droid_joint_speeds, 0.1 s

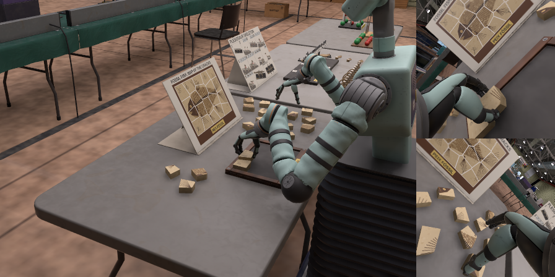R joints 20 26 9 133 68 -130 65, 451 -300 106, 0 0 -100, 100 -9 0, 81, tips 13 -10 103, 18 89 104, 3 90 105. L joints 28 35 -31 129 50 -116 90, 447 154 46, 1 -1 -100, -100 -1 -1, 36, tips 13 -14 104, 18 -62 105, 3 -63 105. Torso joints 182. Base. Camera -55 1443 771, 41 -80 -44, -88 -47 2

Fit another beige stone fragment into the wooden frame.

[0.00, 0.00, 0.00, 0.00, 0.00, 0.00, 0.00, 0.00, 0.000, 0.000, 0.000, 0.000, 0.000, 0.000, 0.000, 0.000, 0.000, -0.04, 0.03, -0.05, -0.06, -0.13, 0.18, -0.07, 0.73, 0.000, 0.000, 0.000, 0.000, 0.000, 0.000, 0.000, 0.000, 0.000, 0.000, 0.000, 0.000, 0.00]
